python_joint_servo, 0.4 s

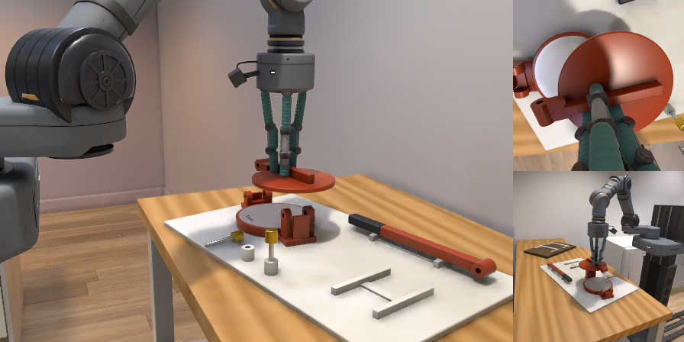R joints 19 -51 37 85 -19 69 -28, 562 164 131, -1 0 -100, 65 -76 0, 22. Torso joints 793. Base. Camera 183 -650 353, 36 90 -25, 93 -37 0
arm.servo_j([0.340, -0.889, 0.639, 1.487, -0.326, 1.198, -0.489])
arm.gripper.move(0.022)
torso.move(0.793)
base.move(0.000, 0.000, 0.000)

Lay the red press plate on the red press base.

arm.servo_j([0.247, -0.893, 0.759, 1.437, -0.296, 1.107, -0.176])
arm.gripper.move(0.012)
